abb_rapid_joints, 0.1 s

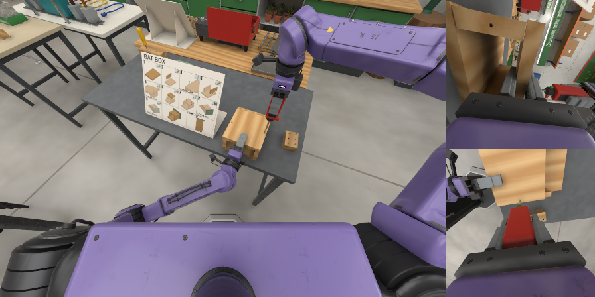R joints 130 38 59 97 86 104 -52, 497 -180 266, -2 -5 -100, 93 -38 -1, 46. L joints 15 17 114 108 -76 53 155, 474 -89 97, 91 -41 0, 0 0 100, 22. Torso joints 797. Base. Head 0 60. Camera 113 1 636, 50 0 -87, 0 -100 0
T_ROB_R: MoveAbsJ [130.0,38.3,59.1,97.3,86.5,104.4,-52.0], vmax, fine, tool0;
T_ROB_R: g_MoveTo 46.0;
T_ROB_L: MoveAbsJ [14.8,16.9,113.6,107.6,-75.6,52.6,155.2], vmax, fine, tool0;
T_ROB_L: g_MoveTo 22.0;
Set_torso [797.1];
Set_base [0.0,0.0,0.0];
Set_head [-0.1,60.3];

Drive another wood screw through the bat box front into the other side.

T_ROB_R: MoveAbsJ [130.4,39.0,59.2,97.7,86.4,104.4,-50.8], vmax, fine, tool0;
T_ROB_R: g_MoveTo 35.9;
T_ROB_L: MoveAbsJ [14.1,16.7,114.1,108.0,-75.5,52.3,154.5], vmax, fine, tool0;
T_ROB_L: g_MoveTo 0.0;
Set_torso [796.2];
